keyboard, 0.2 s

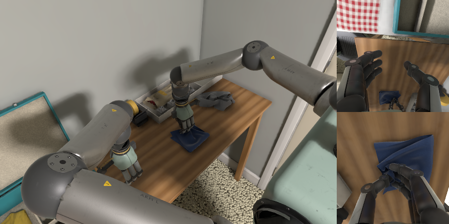R 53 853 777, 8 99 -7, 61 -11 -78, 0, tips 0 -7 145, 23 2 145, 0 10 149, -23 2 146. L -172 752 480, -5 100 5, -71 -7 70, 49, tips 0 34 145, 23 -33 147, 0 -32 147, -23 -33 147. Base. Camera 886, -2 69 72, 100 3 0

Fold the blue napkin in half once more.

R> d1 f3 i2 q2 j2 thumb 0 4 -1 index 0 -2 0 middle 0 -2 -1 ring 0 -1 -1
